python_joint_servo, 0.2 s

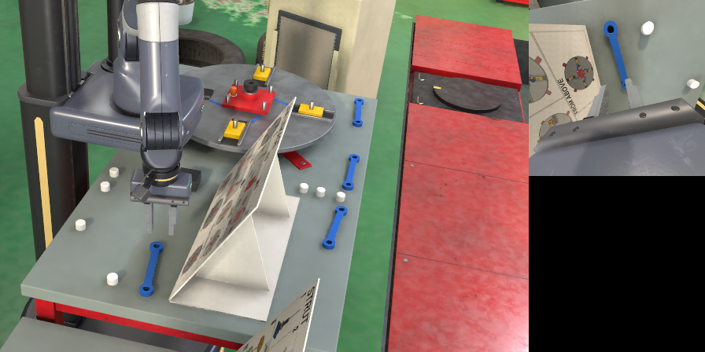R joints 67 44 105 1 31 13, 210 -347 93, 1 1 -100, -99 -16 -1, 32. Torso joints 584. Base. Camera 546 -1459 1011, -11 82 -56, 98 19 9
arm.servo_j([1.170, 0.772, 1.835, 0.022, 0.537, 0.222])
arm.gripper.move(0.032)
torso.move(0.584)
base.move(0.000, 0.000, 0.000)

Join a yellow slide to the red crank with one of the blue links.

arm.servo_j([1.201, 0.826, 1.772, 0.015, 0.541, 0.196])
